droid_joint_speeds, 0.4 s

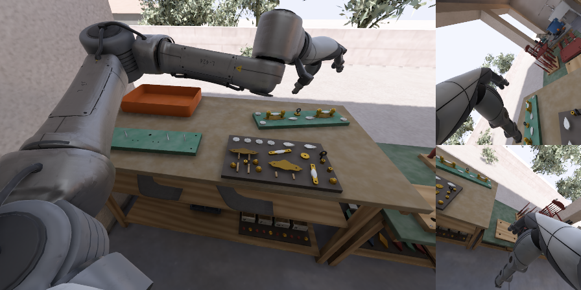R joints 16 136 -14 127 109 -36 36, 501 -452 254, 0 0 -100, 100 0 0, 104, tips 9 -10 133, 25 112 135, 7 113 135, -11 113 131. L joints 98 61 -80 119 37 -52 61, 694 42 323, 61 -5 -79, -60 62 -50, 104, tips 9 10 133, 26 -112 135, 6 -113 135, -11 -43 71. Torso joints 573. Base. Head 29 39. Camera 129 41 483, 68 38 -63, 49 -87 0

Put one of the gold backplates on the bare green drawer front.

[0.00, 0.00, 0.00, 0.00, 0.00, 0.00, 0.00, 0.00, 0.000, 0.000, 0.000, 0.000, 0.000, 0.000, 0.000, 0.000, 0.000, 0.000, 0.000, 0.000, 0.06, 0.15, 0.10, 0.19, 0.93, -0.96, 0.94, 0.00, 0.000, 0.000, 0.000, 0.000, 0.000, 0.000, 0.000, 0.000, 0.000, 0.000, 0.000, 0.000, 0.000, 0.000, 0.000, 0.000, 0.00, 0.00]
